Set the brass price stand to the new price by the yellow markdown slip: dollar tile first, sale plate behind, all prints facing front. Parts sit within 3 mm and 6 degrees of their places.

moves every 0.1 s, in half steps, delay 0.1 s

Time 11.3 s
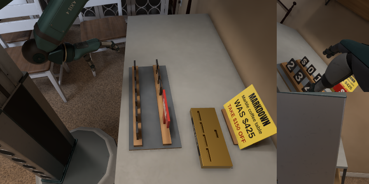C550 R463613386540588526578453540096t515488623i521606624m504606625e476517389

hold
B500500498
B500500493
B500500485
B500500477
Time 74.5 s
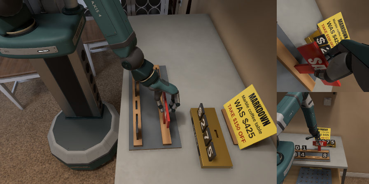C550 R521639344501593464600500504007t515535624i521558625m504557626e452512375

Rt500500499i500495500m500500499
Ri500495500m500500499
R498498501t500505499i500498499m500497499
R498488501t501511497i500497498m500496499
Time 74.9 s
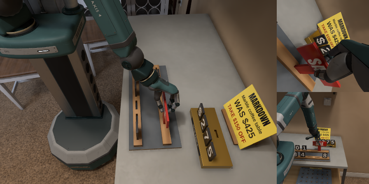C550 R521639344501593464600500504006t515534624i521555626m504556625e452512375

R500474500t501515496i499496497m500495498
R502460499t501513496i499494497m500496498
R507450497t501511497
R526442490m500495498
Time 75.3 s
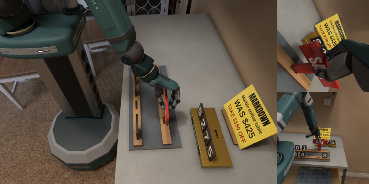C550 R522632344502593464600500504003t515537624i521556625m504555625e449506377

R551436482503502501500
R574442474
R585452469502502499500
R588462467504502498500
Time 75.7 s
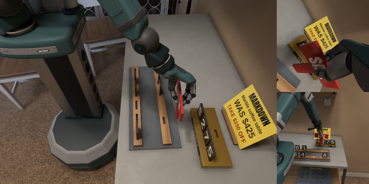C550 R534621340501594465600500503003t516537624i521556625m504555625e448505377

R591466468
R593474468501502497500
R593484468503502497500
R587508470504504498500
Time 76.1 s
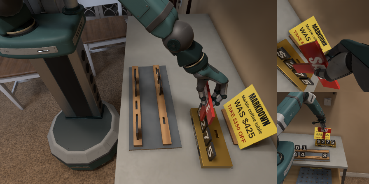C550 R553615333501595467600500501003t516537624i521556625m504555625e454515375

R579536471
R556564479t499510497
R533580490
R514566496
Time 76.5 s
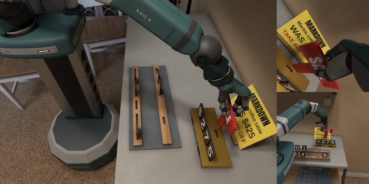C550 R568624328500595469600500500003t515537625i521556625m504555625e463536372

R504544500
R500522500
hold
hold
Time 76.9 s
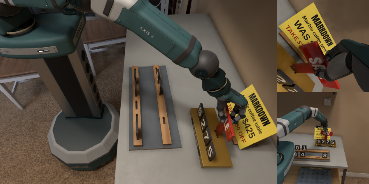C550 R569632327500595469600500500003t515537625i521556625m504555625e465545371

hold
R503504503495492504500
R505508507493486510500
R502510505494490507500
R501508502
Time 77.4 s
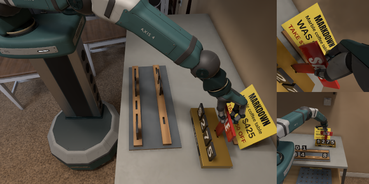C550 R569633328499594466600503505003t515537625i521556625m504555625e466548371

R500510500
R500510500500500500500
R500506500
hold
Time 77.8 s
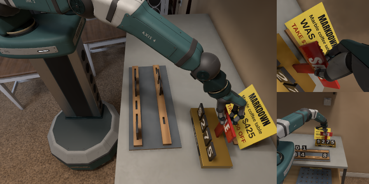C550 R570636328499594465600504507003t515537625i521556625m504555625e466550371

hold
hold
R501504502
R502510504
R501514502
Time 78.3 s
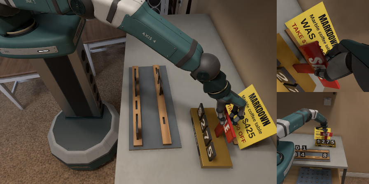C550 R570636328499594465600504507003t515537625i521556625m504555625e466551371

R498514501
R498508501
hold
hold
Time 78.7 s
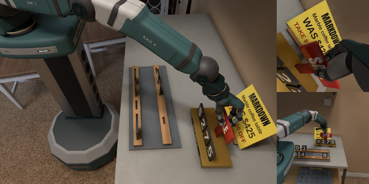C550 R570639328499594465600504507003t515537625i521556625m504555625e466553371

R500502500t499505498i500497499m500497498
Rt501500500i500500501m500499500
Rt500498500i500502500m500502500
Rt500496500i500504500m500505500
Rt500491500i500510499m500511500
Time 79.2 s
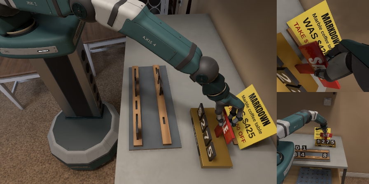C550 R570639328499594465600504507006t515535625i521557626m504555626e466553371

Rt500491500i500510500m500511500
Rt500494500i500506500m500507500
Rt500498500
hold
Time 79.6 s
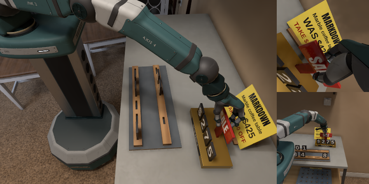C550 R570639328499594465600504507025t515527625i521566625m504566625e466553371

Rt500501500
R500492500
R500478500
R498464501
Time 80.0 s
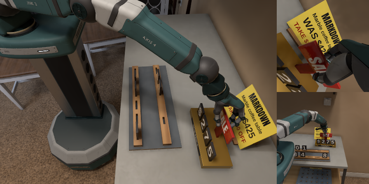C550 R570638328499594465600504507024t515527625i521566625m504566625e466553371

R498452501
R498440501t500488500i500512500m500512500
R495430502t500487500i500513500m500513500
R478428510
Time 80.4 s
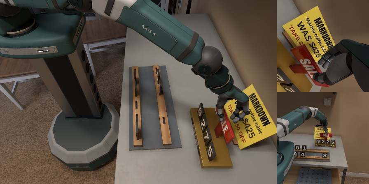C550 R570629328499594465600503507027t515526625i521568625m504568625e465545372

R453432518
R432444528
R415460535
R411474537
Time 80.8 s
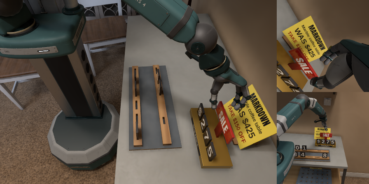C550 R561615332500594465600503507049t515515625i521579625m504579625e459524374

R412480534
R425484529
R450488520
R472494510
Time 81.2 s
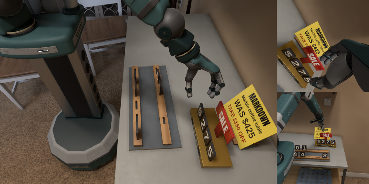C550 R542609340500594465600503507050t515515625i521579625m504579625e447504379

hold
hold
hold
hold
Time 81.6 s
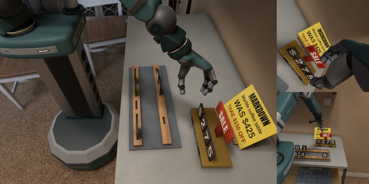C550 R540609341499594465600503507050t515515625i521579625m504579625e447503379

hold
hold
hold
hold
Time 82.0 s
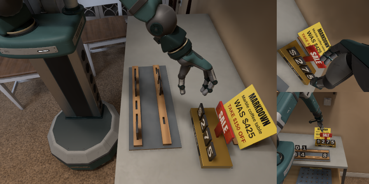C550 R540609341499594465600504507050t515515625i521579625m504579625e447503379

hold
hold
hold
hold
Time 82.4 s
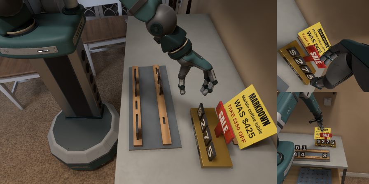C550 R540609341499594465600504507050t515515625i521579625m504579625e447503379

done
